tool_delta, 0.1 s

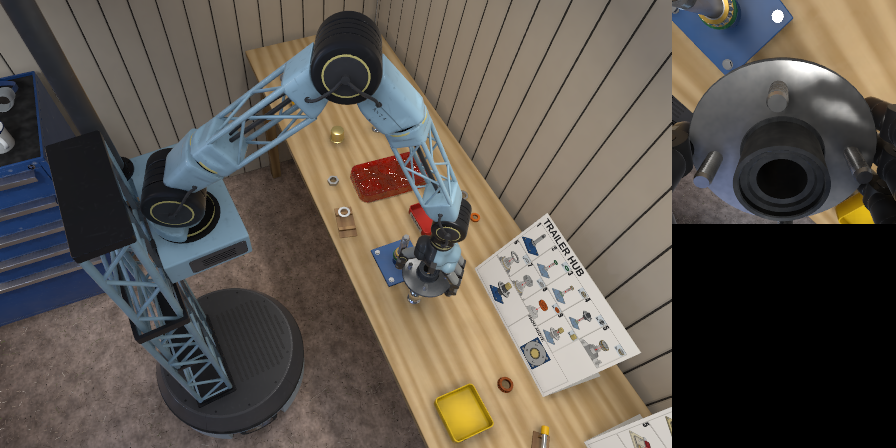R 290 1170 582, 0 100 0, 93 0 -36, 130, tips 0 -79 176, 30 66 178, 0 74 178, -30 68 179. Base. Camera 2212, 3 85 53, 100 -3 0

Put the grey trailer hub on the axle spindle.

R540468471501499504485t500531503i500484501m500481502r500486501 B500500500
